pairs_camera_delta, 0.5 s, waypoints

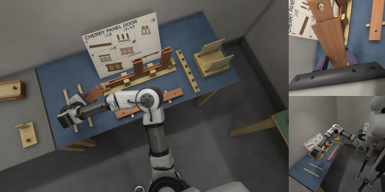R -274 4 1061, 20 -41 89, 60 77 22, 50. Base. Camera 1228, 0 -28 -96

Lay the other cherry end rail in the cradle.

position x=+32 y=-44 z=-3 rotation rx=+19.4 ry=+9.5 rz=-37.3 grip=-10 | base forward=+0 left=+0 turn_left=+0.0
